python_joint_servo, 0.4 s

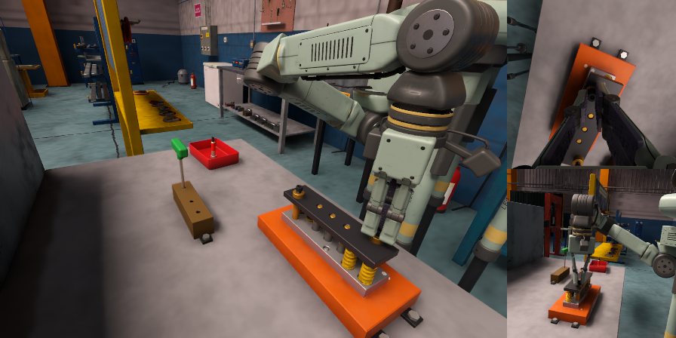R joints -18 114 -74 105 -63 98 -19, 331 430 133, 0 0 -100, 55 84 0, 10. Torso joints 602. Base. Camera 497 738 364, 8 -89 -45, -99 -10 3
arm.servo_j([-0.312, 1.983, -1.295, 1.835, -1.097, 1.706, -0.327])
arm.gripper.move(0.010)
torso.move(0.602)
base.move(0.000, 0.000, 0.000)

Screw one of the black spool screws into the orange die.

arm.servo_j([-0.310, 1.988, -1.300, 1.834, -1.095, 1.697, 0.575])
arm.gripper.move(0.000)
